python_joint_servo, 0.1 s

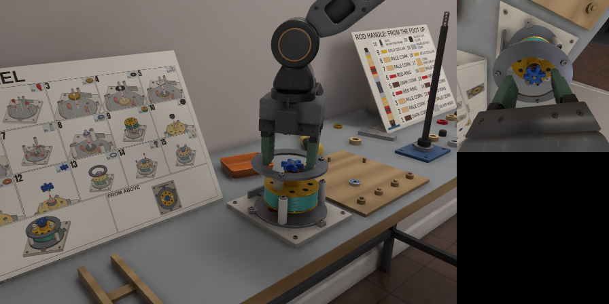R joints -35 32 98 0 50 -82, 453 274 860, 0 1 -100, -89 -45 -1, 61. Torso joints 425. Base. Camera 57 778 1119, 68 -63 -36, -68 -73 -1
arm.servo_j([-0.609, 0.558, 1.708, 0.003, 0.869, -1.431])
arm.gripper.move(0.061)
torso.move(0.425)
base.move(0.000, 0.000, 0.000)

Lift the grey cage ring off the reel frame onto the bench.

arm.servo_j([-0.679, 0.628, 1.528, 0.000, 0.980, -1.412])
arm.gripper.move(0.064)
